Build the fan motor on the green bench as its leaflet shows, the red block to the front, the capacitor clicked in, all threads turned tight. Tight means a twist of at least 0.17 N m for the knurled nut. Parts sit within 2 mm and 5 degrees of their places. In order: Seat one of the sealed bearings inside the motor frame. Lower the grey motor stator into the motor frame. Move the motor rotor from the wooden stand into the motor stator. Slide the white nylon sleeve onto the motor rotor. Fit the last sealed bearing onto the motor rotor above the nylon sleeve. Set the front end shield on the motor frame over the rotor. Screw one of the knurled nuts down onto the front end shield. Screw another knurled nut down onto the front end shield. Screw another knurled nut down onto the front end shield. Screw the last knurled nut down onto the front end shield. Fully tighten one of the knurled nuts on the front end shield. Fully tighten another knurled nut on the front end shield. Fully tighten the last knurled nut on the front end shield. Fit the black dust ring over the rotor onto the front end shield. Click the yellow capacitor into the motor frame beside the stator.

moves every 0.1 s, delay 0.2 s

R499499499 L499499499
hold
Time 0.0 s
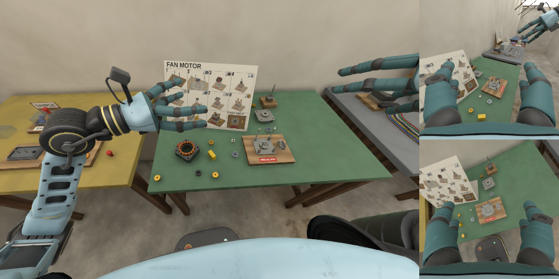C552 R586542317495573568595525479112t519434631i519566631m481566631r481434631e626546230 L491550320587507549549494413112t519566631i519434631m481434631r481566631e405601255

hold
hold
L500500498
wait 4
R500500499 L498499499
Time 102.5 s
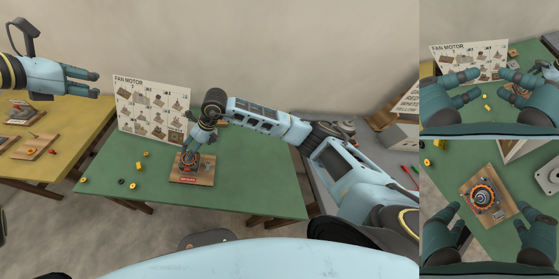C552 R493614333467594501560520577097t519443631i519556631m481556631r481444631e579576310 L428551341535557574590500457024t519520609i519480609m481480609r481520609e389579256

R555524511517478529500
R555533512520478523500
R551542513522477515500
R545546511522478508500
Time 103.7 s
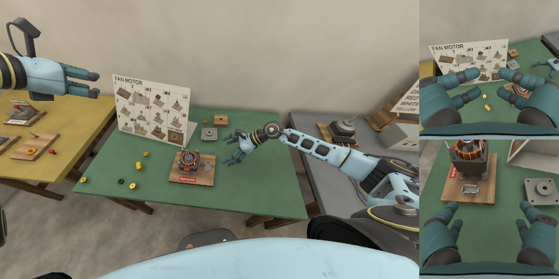C552 R524635340428569502503500600102t519441631i519559631m481559631r481441631e613581283 L428551341535557574590500457024t519520609i519480609m481480609r481520609e388579256

hold
hold
hold
R499499499
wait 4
B503500500
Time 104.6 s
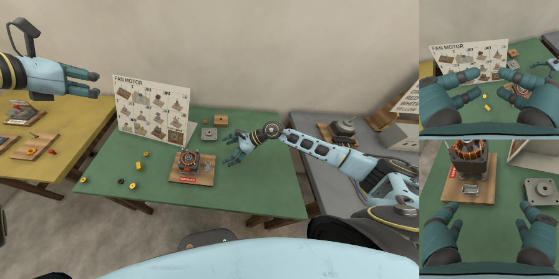C552 R523635340428569502503500600102t519441631i519559631m481559631r481441631e613581283 L428551341535557574590500457024t519520609i519480609m481480609r481520609e388579256

B511501500
B523502500
L499501503500500500500 B535503500
B544504500
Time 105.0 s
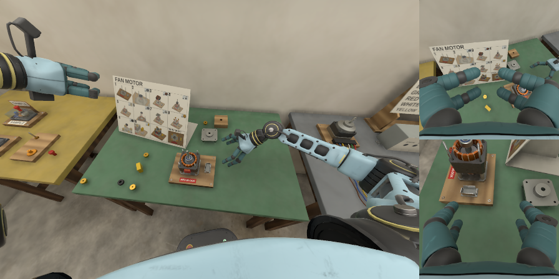C552 R523635341428569503503500600102t519441631i519559631m481559631r481441631e612581285 L428550341535557574590500457024t519520609i519480609m481480609r481520609e388579259

B548504500
B549504500
B547504500
B541504500
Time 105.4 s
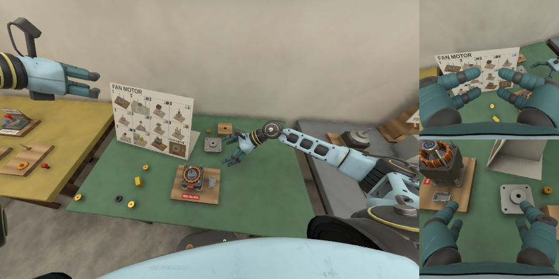C552 R523635340428569502503500600102t519441631i519559631m481559631r481441631e614581280 L428551341535557574590500457024t519520609i519480609m481480609r481520609e389579253

B532503500
B520502500
B509501500
hold
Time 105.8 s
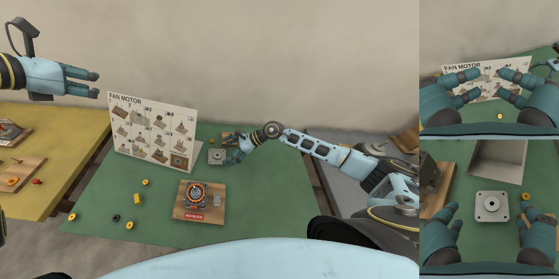C552 R524635339428569502503500600102t519441631i519559631m481559631r481441631e614580281 L428551340535557574590500457024t519520609i519480609m481480609r481520609e389579254

hold
hold
hold
hold
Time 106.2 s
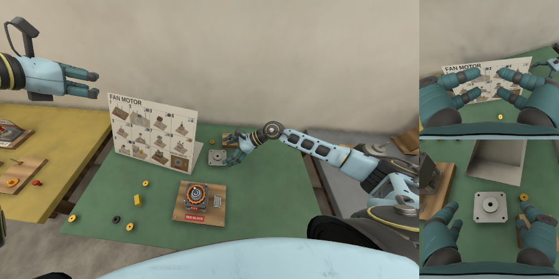C552 R523635340428569502503500600102t519441631i519559631m481559631r481441631e613581283 L428550341535557574590500457024t519520609i519480609m481480609r481520609e388579257

hold
hold
hold
hold
